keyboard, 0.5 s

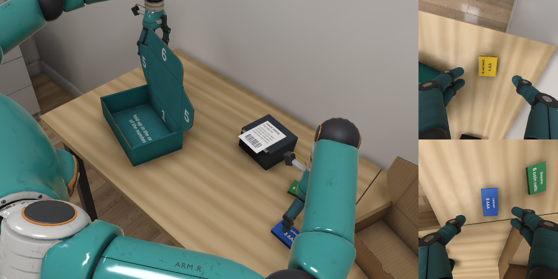R 254 654 433, 0 100 1, 73 0 68, 81, tips 0 -50 146, 12 48 147, -12 48 147. L -124 656 1042, 0 100 0, 53 0 85, 85, tips 0 52 146, 12 -51 147, -12 -51 147. Base. Camera 768, 6 71 70, 100 -8 0

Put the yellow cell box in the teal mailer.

R> d4 f65 w4 x12 thumb 0 5 0 index 0 -9 0 middle 0 -9 0 L> d7 f65 s6 e1 x9 thumb 0 -6 0 index 0 4 0 middle 0 4 0
